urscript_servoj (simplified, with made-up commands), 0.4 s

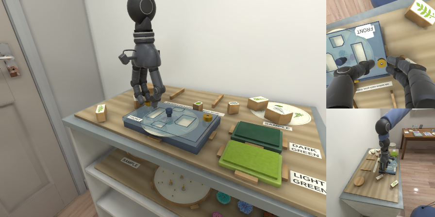R joints 88 42 -109 108 -71 -7 78, 691 -231 71, -1 0 -100, 24 97 0, 30, tips 0 -27 177, 15 25 178, -15 25 178. Torso joints 812. Camera 321 -587 276, 70 57 -43, 61 -79 -5
servoj([1.5419, 0.7417, -1.9005, 1.8869, -1.2467, -0.1257, 1.3658])
rq_move(205)
set_thumb([0.000, -0.027, 0.177])
set_index([0.015, 0.025, 0.178])
set_middle([-0.015, 0.025, 0.178])
set_torso([0.812])

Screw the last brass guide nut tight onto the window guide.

rq_move(240)
set_thumb([0.000, -0.016, 0.177])
set_index([0.015, 0.014, 0.179])
set_middle([-0.015, 0.013, 0.178])
